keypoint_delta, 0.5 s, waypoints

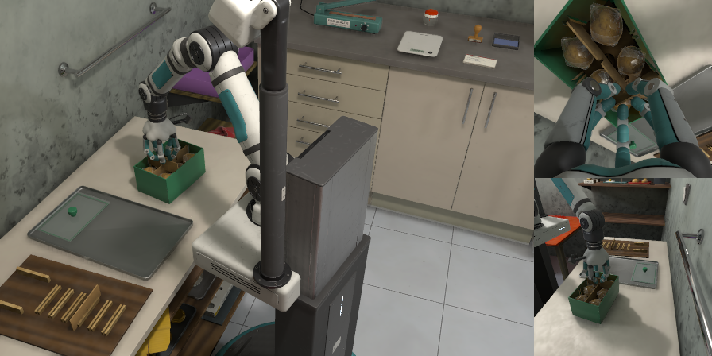R -343 1092 1513, 0 100 2, -51 2 -86, 26, tips 0 -21 147, 20 -7 146, 12 17 147, -13 17 147, -20 -6 146. Base. Camera 1223, 0 62 79, 100 0 0

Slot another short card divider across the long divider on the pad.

R500491500t500501500i501500501m500501500r500500500l500500500 B500500500
